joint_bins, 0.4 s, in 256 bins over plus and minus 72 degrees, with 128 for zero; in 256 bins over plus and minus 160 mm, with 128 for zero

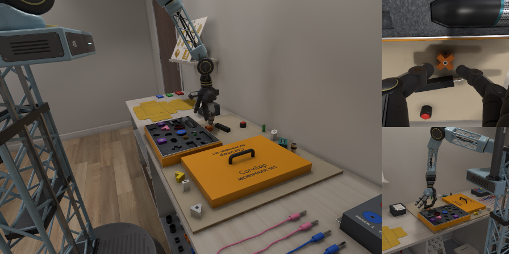R joints -42 72 -21 95 56 25 -113, 645 293 832, -1 1 -100, -9 100 1, 38, tips 0 -32 176, 30 122 159, 0 29 178, -30 125 157. Torso joints 759. Base. Camera 353 -745 1242, 17 91 -39, 97 -22 -9

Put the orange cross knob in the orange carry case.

130 130 129 125 127 128 127 63 128 128 128 128 128 128 128 128 128 128 128 128 128 128 128 128
